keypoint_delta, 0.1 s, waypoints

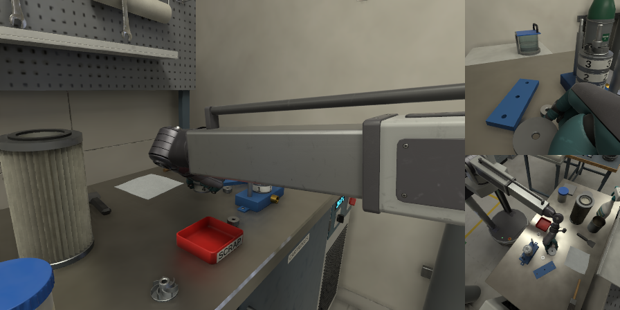R -67 280 710, -22 77 61, 94 0 34, 28, tips 16 13 122, 15 78 123, 7 32 70, -8 29 65, -17 31 57. Base. Camera 319, 1 26 96, 100 -4 0

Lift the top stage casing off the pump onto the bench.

R498516500514500504487500494t502520496i503482498m500500500r499500499l501500501 B500500500
